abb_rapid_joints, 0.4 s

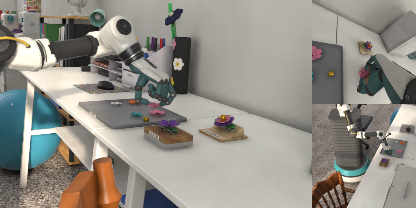R joints 14 31 86 2 -74 53, 479 -512 69, 0 0 -100, 60 -80 0, 17, tips 17 24 107, 17 69 108, 6 44 67, -10 41 60, -21 40 54. Torso joints 332. Base. Camera -227 -1174 291, 72 66 -22, 69 -73 5
MoveAbsJ [14.0,31.4,85.8,2.0,-74.5,53.0], vmax, fine, tool0;
g_MoveTo 17.5;
Set_thumb [17.3,23.6,106.6];
Set_index [17.3,68.5,108.0];
Set_middle [6.4,43.6,66.7];
Set_ring [-9.8,41.3,60.0];
Set_little [-21.4,40.1,54.5];
Set_torso [331.9];
Set_base [0.0,0.0,0.0];

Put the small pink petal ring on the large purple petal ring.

MoveAbsJ [9.1,43.6,82.7,13.7,-68.0,54.8], vmax, fine, tool0;
g_MoveTo 2.8;
Set_thumb [17.3,25.5,105.7];
Set_index [18.1,63.4,106.3];
Set_middle [6.4,43.6,67.2];
Set_ring [-9.8,41.4,59.7];
Set_little [-21.0,40.1,54.5];
Set_base [0.0,-0.3,0.0];
